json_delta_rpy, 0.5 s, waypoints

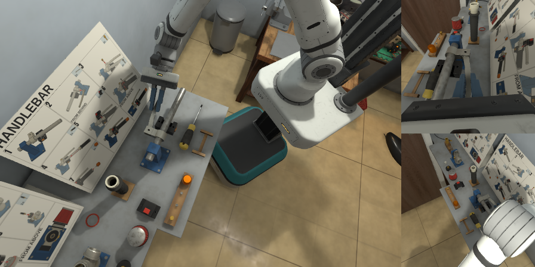R 560 -159 104, 55 59 -59, 74 -67 1, 10. Camera 685 174 745, -30 -26 -92, -85 52 13

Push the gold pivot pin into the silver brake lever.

{"arm": {"position": {"x": 1.0, "y": 1.7, "z": 0.0}, "rotation": {"roll": 0.0, "pitch": 0.0, "yaw": 0.3}, "grip": 0.20}}
